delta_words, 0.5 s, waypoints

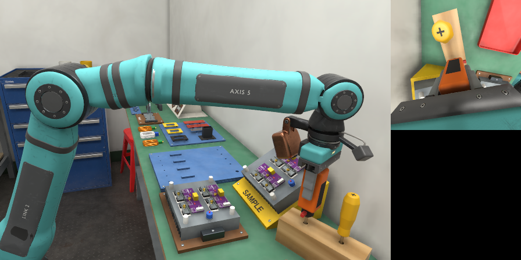R 285 346 536, 0 100 1, -74 0 -67, 42. Base. Camera 497, 1 36 93, 100 -3 0

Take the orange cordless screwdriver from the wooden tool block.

R up 45 tipaway 0 close 12 B500500500
